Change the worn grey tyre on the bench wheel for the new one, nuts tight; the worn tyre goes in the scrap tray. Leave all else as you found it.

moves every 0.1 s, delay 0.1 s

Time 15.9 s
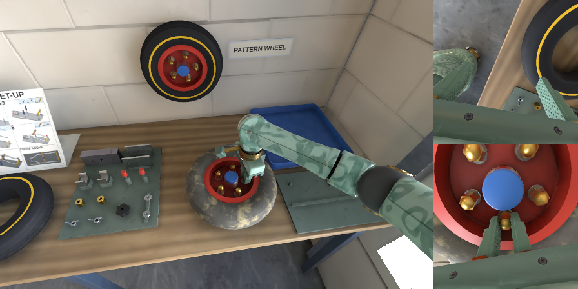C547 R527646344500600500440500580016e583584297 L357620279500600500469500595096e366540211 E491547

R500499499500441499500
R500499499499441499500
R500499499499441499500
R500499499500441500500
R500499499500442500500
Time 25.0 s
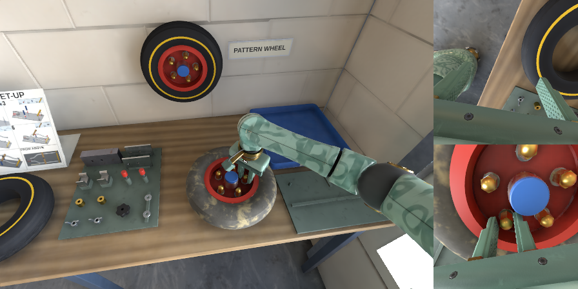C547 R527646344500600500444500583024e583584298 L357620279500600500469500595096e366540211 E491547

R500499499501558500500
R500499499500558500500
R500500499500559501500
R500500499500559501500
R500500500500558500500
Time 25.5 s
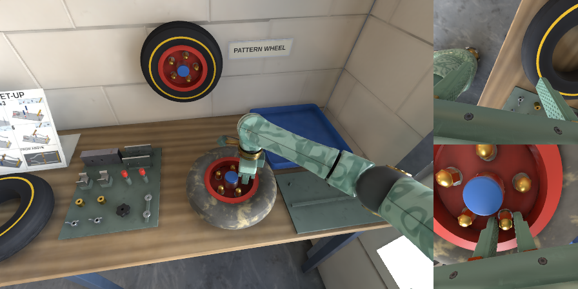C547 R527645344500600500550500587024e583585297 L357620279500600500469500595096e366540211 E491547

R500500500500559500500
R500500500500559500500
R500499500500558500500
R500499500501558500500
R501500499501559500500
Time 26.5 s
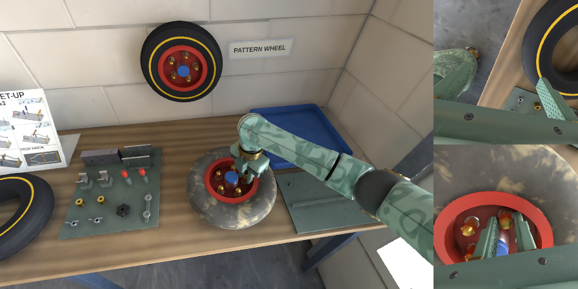C547 R527646344500600500559500419024e582586296 L357620279500600500469500595096e366540211 E491547

hold
hold
hold
R501500500500496500495
R501499500500479500500
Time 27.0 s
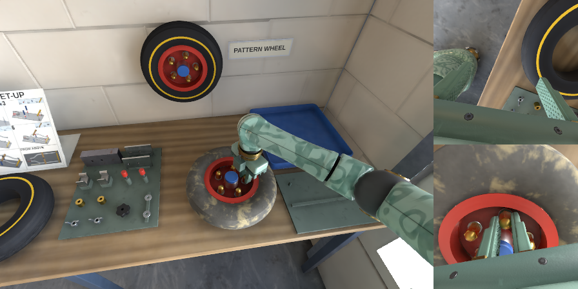C547 R527646344500600500558500418017e582586296 L357620279500600500469500595096e366540211 E491547

R501499500500460500500
R500499500499448499500
R500499500499443499500
R500499500500442500500
R500499500500442500500e500501499
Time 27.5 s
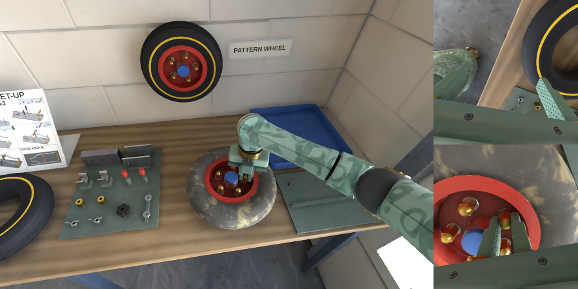C547 R527646344500600500600500500017e583585297 L357620279500600500469500595096e366540211 E491547

R500499500500441500500
R500499500500441500500
R500499500500441499500
R500499500500441499500
R500499500500441499500
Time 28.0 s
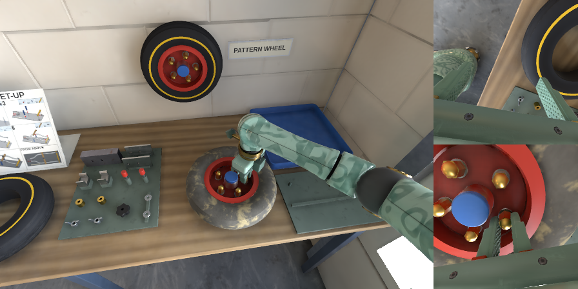C547 R527646344500600500534500594017e583585297 L357620279500600500469500595096e366540211 E491547

R500499500500442499500
R500499499499442499500
R500499499499441500500
R500499499500441500500
R500499499500441500500
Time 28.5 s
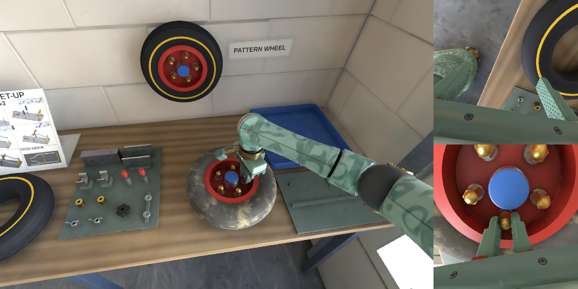C547 R527645344500600500439500579017e583584297 L357620279500600500469500595096e366540211 E491547

R500499499500441500500
R500499499500441500500
R500499499499441499500
R500499499500442499500
R500499499500442500500
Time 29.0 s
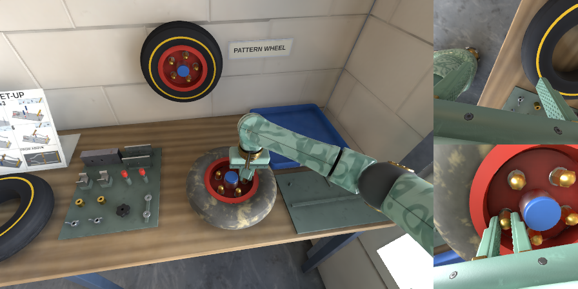C547 R527645344500600500402500479017e583583298 L357620279500600500469500595096e366540211 E491547

R500499499499442500500
R500499499500445499500
R500499499500452499500
R500499499500471500500
R501499499500490500500
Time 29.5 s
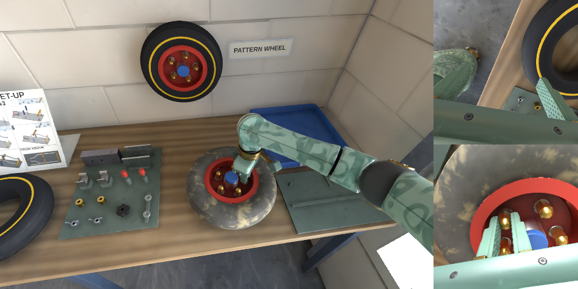C547 R527645344500600500455500411017e584582298 L357620279500600500469500595096e366540211 E491547

hold
hold
R500499499500500500510
R500499499500500500507
hold
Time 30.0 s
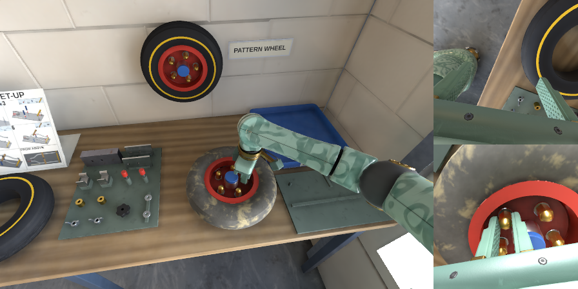C547 R527645344500600500457500410027e584582298 L357620279500600500469500595096e366540211 E491547

hold
R501500500500512500500
R501500500500532500500e498504499
R500500500500547500500
R500500500500555500500
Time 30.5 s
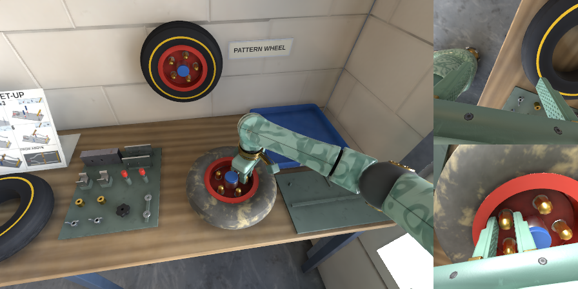C547 R527645344500600500423500436024e583583298 L357620279500600500469500595096e366540211 E491547

R500499500500558500500
R500499500500558500500
R500500500501558500500
R500500499501559500500
R500499499500559501500
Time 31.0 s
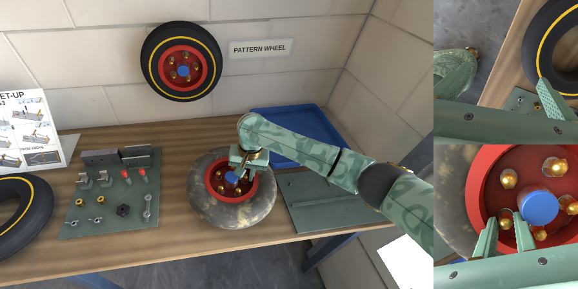C547 R527645344500600500414500550024e583583298 L357620279500600500469500595096e366540211 E491547

R500499500500559501500
R501500500500558500500
R501500500500558500500
R500500500500559500500
R500500499500559500500
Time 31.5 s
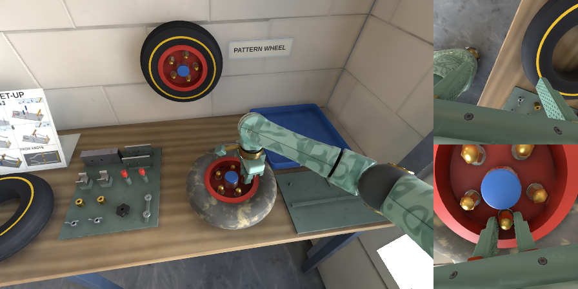C547 R527645344500600500508500600024e583584298 L357620279500600500469500595096e366540211 E491547

R500500499500559500500e498504497
R500499500500559500500
R500499500500558500500
R500500500500558500500
R500500499500558500500
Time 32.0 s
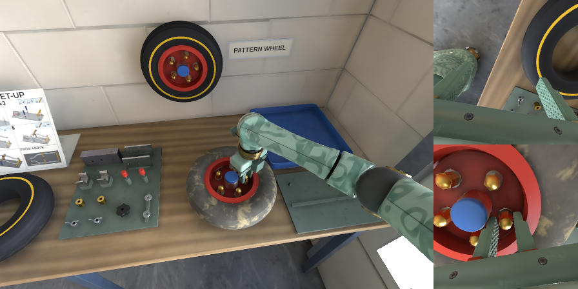C547 R527645344500600500588500547024e582585297 L357620279500600500469500595096e366540211 E491547

R500499499501559500500
R500499500501559500500
R500500500500559501500
R500500500500556501500
R501500500500552500500
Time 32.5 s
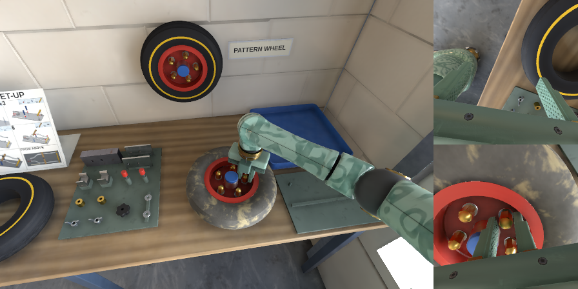C547 R527645344500600500582500442024e582586296 L357620279500600500469500595096e366540211 E491547

R501500499500539500500
R500500499500519500500
R500499500500505500489
hold
hold
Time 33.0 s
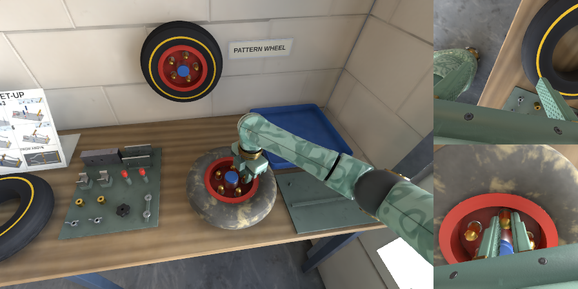C547 R527645344500600500556500417017e582586296 L357620279500600500469500595096e366540211 E491547

hold
R501500500501488500495
R501499500500468500500
R501499500500453500500
R500499500500446500500
R500499500500443499500
